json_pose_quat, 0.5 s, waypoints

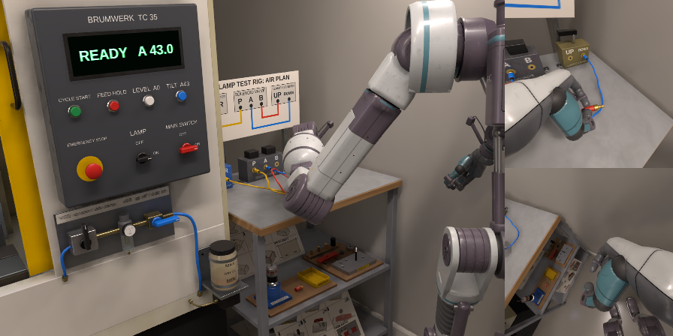R 351 67 89, -16 74 -66, 78 -31 -54, 15, tips 24 33 133, 26 83 135, 8 55 93. L 612 460 59, 19 -55 -81, -86 -49 13, 0, tips 25 -45 133, 27 -72 135, 8 -56 78. Base. Camera -1240 341 645, 93 22 -29, 21 -98 -5
{"right": {"position": [0.351, 0.067, 0.089], "rotation": [0.399, -0.802, -0.429, -0.115], "gripper": 0.015, "thumb": [0.024, 0.033, 0.133], "index": [0.026, 0.083, 0.135], "middle": [0.008, 0.055, 0.093]}, "left": {"position": [0.612, 0.460, 0.059], "rotation": [0.205, 0.833, -0.461, 0.227], "gripper": 0.000, "thumb": [0.025, -0.045, 0.133], "index": [0.027, -0.072, 0.135], "middle": [0.008, -0.056, 0.078]}, "base": [0.000, 0.000, 0.000]}

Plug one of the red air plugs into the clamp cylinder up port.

{"right": {"gripper": 0.016, "index": [0.026, 0.083, 0.136]}, "left": {"position": [0.675, 0.486, 0.060], "rotation": [0.146, 0.934, -0.184, 0.271], "gripper": 0.001, "thumb": [0.027, -0.064, 0.123], "index": [0.031, -0.053, 0.124], "middle": [0.008, -0.056, 0.079]}}
